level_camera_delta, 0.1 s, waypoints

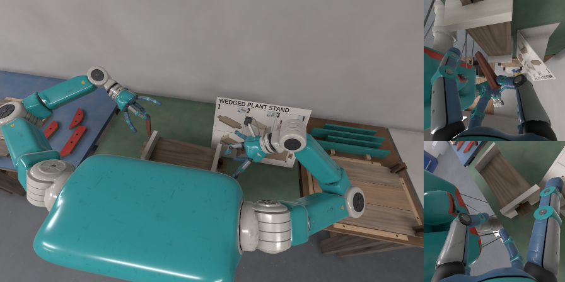R 85 577 343, -68 72 12, 72 69 -9, 30, tips 0 -22 123, 95 0 110, 0 21 123, -93 0 111. L -244 588 521, 72 58 -38, -5 59 81, 5, tips 0 13 122, 76 0 121, 0 -5 123, -76 0 121. Base. Camera 878, 2 82 57, 100 -2 0

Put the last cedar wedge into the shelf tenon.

R500500500500500500501t500499500i502500498m500501500r497500496 L467528502511516495495t500476484i500500500m500531472r500500500 B500500499
